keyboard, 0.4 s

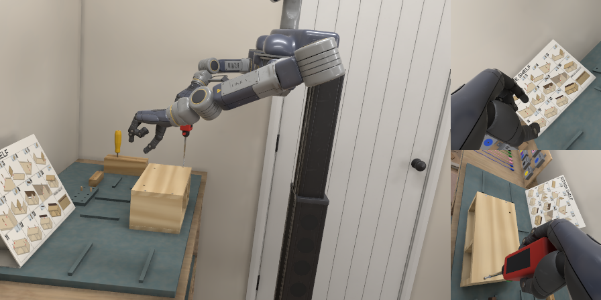R -111 319 1654, -6 100 -3, -51 -5 -86, 35, tips 1 21 122, 23 67 125, 6 74 127, -13 65 123, -28 64 110. L -206 306 1162, -40 91 13, 85 42 -32, 22, tips 15 -21 124, 15 -73 125, 7 -43 74, -10 -40 66, -21 -39 59. Base. Camera 678, 3 25 97, 99 -10 0

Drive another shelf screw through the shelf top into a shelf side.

R> d1 f18 s1 x15
